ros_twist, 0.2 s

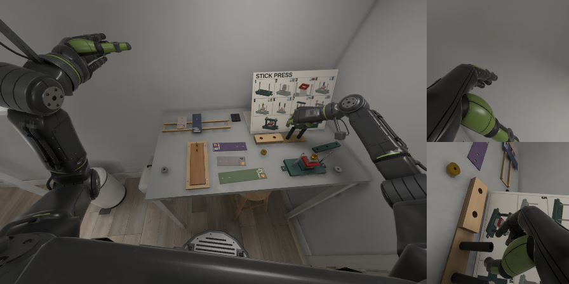R 623 -331 97, 41 -7 -91, 16 99 0, 24, tips 15 19 124, 15 74 126, 6 43 74, -10 40 66, -21 39 59. L 492 299 457, 85 -53 -5, -53 -85 4, 96, tips 15 12 123, 21 -106 124, 4 -106 125, -13 -107 122, -28 -104 102. Base. Camera 100 7 576, 63 6 -78, 10 -100 0

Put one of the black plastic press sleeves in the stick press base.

right_twist: {linear: {x: 0.001, y: -0.002, z: -0.049}, angular: {x: 0.00, y: 0.00, z: 0.00}}
right_gripper: {position: 0.018}
right_thumb: {thumb_x: 0.000, thumb_y: 0.011, thumb_z: 0.000}
right_index: {index_x: 0.000, index_y: -0.012, index_z: 0.000}
right_middle: {middle_x: 0.000, middle_y: 0.000, middle_z: 0.000}
right_ring: {ring_x: 0.000, ring_y: 0.000, ring_z: 0.000}
right_little: {little_x: 0.000, little_y: 0.000, little_z: 0.000}
left_twist: {linear: {x: 0.000, y: 0.000, z: 0.000}, angular: {x: 0.00, y: 0.00, z: 0.00}}
left_gripper: {position: 0.096}
left_thumb: {thumb_x: 0.000, thumb_y: 0.000, thumb_z: 0.000}
left_index: {index_x: 0.000, index_y: 0.000, index_z: 0.000}
left_middle: {middle_x: 0.000, middle_y: 0.000, middle_z: 0.000}
left_ring: {ring_x: 0.000, ring_y: 0.000, ring_z: 0.000}
left_little: {little_x: 0.000, little_y: 0.000, little_z: 0.000}
cmd_vel: {linear: {x: 0.000, y: 0.000}, angular: {z: 0.00}}
